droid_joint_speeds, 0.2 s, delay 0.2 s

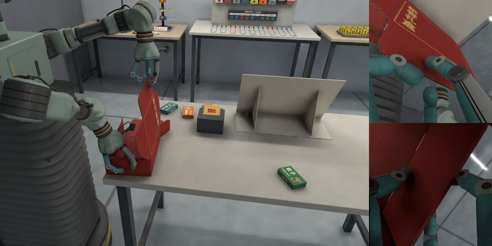R joints 102 29 -127 122 -145 68 -10, 490 -120 825, 40 7 -91, 16 -99 0, 42, tips 0 -34 147, 23 15 146, -22 13 146. L joints 107 21 -86 84 -114 114 13, 541 55 1072, 8 -13 -99, 96 -24 11, 10, tips 0 0 147, 16 -9 108, -17 -10 109. Torso joints 316. Base. Camera 808 -880 1469, -12 86 -50, 99 15 1

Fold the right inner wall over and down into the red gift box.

[0.00, 0.00, 0.00, 0.00, 0.00, 0.00, 0.00, 0.72, 0.000, 0.000, 0.000, 0.000, 0.000, 0.000, 0.000, 0.000, 0.000, 0.00, 0.00, 0.00, 0.00, 0.00, 0.00, 0.00, 0.93, 0.000, 0.000, 0.000, 0.000, 0.000, 0.000, 0.000, 0.000, 0.000, 0.000, 0.000, 0.000, 0.00]
